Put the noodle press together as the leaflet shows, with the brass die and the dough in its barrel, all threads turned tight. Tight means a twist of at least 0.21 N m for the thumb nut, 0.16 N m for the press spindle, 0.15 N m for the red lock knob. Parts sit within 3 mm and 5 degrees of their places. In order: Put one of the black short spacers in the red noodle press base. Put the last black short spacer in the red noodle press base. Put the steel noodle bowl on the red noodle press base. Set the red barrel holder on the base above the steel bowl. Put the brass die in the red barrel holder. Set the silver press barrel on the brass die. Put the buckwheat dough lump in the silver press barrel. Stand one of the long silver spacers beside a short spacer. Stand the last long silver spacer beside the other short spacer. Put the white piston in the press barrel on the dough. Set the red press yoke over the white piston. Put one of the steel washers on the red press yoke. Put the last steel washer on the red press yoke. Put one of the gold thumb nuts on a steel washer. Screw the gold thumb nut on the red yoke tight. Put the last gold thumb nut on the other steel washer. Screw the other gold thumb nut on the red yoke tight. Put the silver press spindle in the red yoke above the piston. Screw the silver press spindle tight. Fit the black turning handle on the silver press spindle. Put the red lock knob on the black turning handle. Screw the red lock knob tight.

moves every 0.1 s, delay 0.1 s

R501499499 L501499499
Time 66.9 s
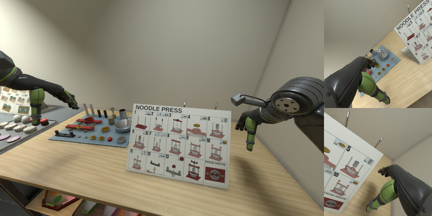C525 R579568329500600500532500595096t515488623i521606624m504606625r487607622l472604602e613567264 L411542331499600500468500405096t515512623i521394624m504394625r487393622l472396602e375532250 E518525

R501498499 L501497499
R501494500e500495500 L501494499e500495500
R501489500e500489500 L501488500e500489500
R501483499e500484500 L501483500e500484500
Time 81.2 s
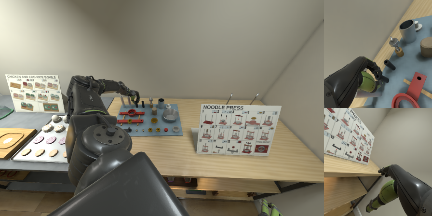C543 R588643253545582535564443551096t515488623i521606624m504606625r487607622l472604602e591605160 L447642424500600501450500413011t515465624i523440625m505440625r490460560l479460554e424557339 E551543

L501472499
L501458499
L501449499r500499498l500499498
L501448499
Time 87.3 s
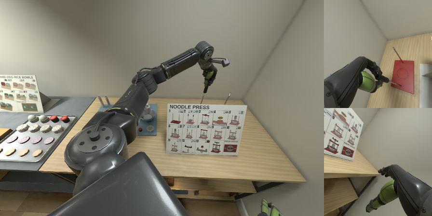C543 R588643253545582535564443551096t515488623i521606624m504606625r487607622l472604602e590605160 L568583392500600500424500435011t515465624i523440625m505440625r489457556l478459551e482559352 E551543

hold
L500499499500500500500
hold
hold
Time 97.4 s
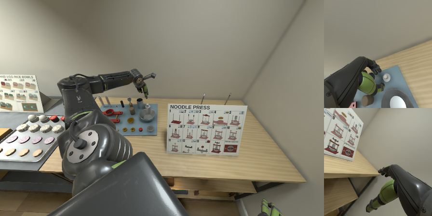C543 R588643253545582535564443551096t515488623i521606624m504606625r487607622l472604602e591605160 L465620417516598494522490403033t515477624i524429626m507429625r490460566l478461559e418557334 E551543

L449500507500483506500
L449502507501483506500
L449506507501484506500
L450510507500484505500
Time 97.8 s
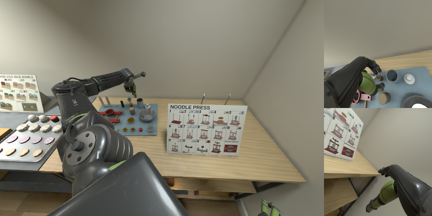C543 R588643253546582535564443551096t515488623i521606624m504606625r487607622l472604602e591605160 L440622421509600498549494413033t515477624i524429626m507429625r490460566l478461559e416558332 E551543

L452513507500484505500
L455516507500484505500
L461519506500486505500
L474518503501491504500
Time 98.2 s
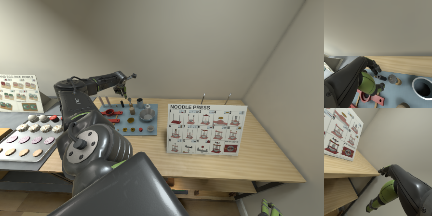C543 R589643253546582535564443551096t515488623i521606624m504606625r487607622l472604602e591605160 L422629424503600498566496425033t515477624i524429626m507429625r490460566l478461559e420557335 E551543

L487515501501495502500
L496508499
hold
hold
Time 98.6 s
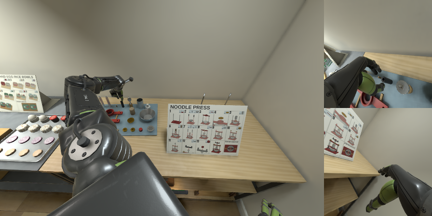C543 R588643253545582535564443551096t515488623i521606624m504606625r487607622l472604602e591605160 L416634425501600499571498430033t515477624i524429626m507429625r490460566l478461559e422556337 E551543

hold
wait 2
L501499499
L502499499
hold
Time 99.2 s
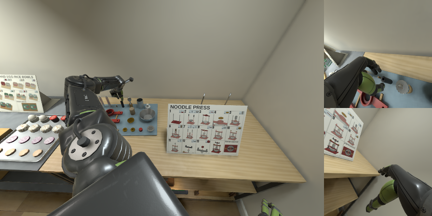C543 R589643253546582535564443551096t515488623i521606624m504606625r487607622l472604602e591605160 L416635425501600499571499430033t515477624i524429626m507429625r490460566l478461559e423556337 E551543

hold
hold
L500508499
L500517498501499501500
L500518498
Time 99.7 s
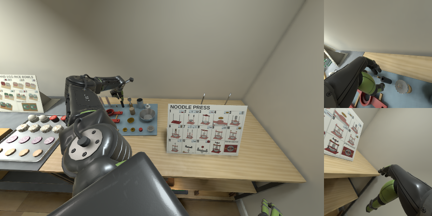C543 R589643253546582535564443551096t515488623i521606624m504606625r487607622l472604602e591605160 L416639425500600499572499430033t515477624i524429626m507429625r490460566l478461559e425556339 E551543

L501514499500500500500
L500507499
L500501498
hold
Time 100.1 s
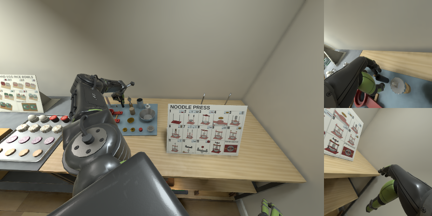C543 R588643253545582535564443551096t515488623i521606624m504606625r487607622l472604602e591605160 L416643425500600499572499430033t515477624i524429626m507429625r490460566l478461559e427557341 E551543

Lt500494500i500506500m500505500
Lt500488500i500512500m500511500
Lt500489500i500511500m500511500
Lt501495499i499503499m500502499r500500499
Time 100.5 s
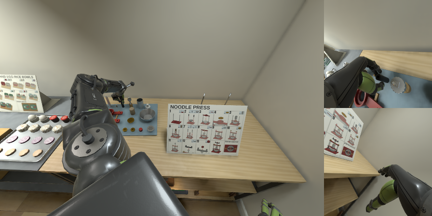C543 R588643253546582535564443551096t515488623i521606624m504606625r487607622l472604602e591605160 L416643425500600499572499430017t515469624i524438626m507437625r490460566l478461559e427557341 E551543

Lt501490497i499505498m499503498r500500497l500499498
Lt502484494i499507497m499506497l501500497
Li499509497r500500497l501499497
Lm500507498r500500497l501499498
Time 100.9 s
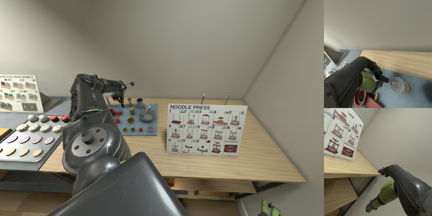C543 R588643253546582535564443551096t515488623i521606624m504606625r487607622l472604602e591605160 L416643425500600499572499430012t515466623i524439625m506439624r490460563l479461557e427557341 E551543

Li498509497r500500497l501499498
Lr500500497l500500498
Lr500500497l500500498
Lt501489497i499508498m500505498l500500498
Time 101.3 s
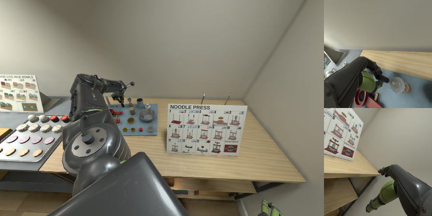C543 R588643253546582535564443551096t515488623i521606624m504606625r487607622l472604602e591605160 L416643425500600499572499430012t515466623i524439625m506439625r490460559l479460554e427557341 E551543

Lt501491498i499507498m500503499r500499498l500499498
L500498499r500499498l500499498
L500497499t501490497i499506498
Lr500499499l500499499
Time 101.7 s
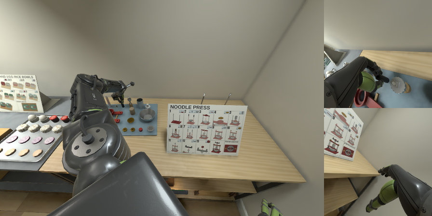C543 R588643253546582535564443551096t515488623i521606624m504606625r487607622l472604602e591605160 L416643425500600499572499430012t515467624i524439625m506439625r490459557l478459552e427557341 E551543

hold
hold
L500486499t501489497m500504498r499498499
L501472499i498507498
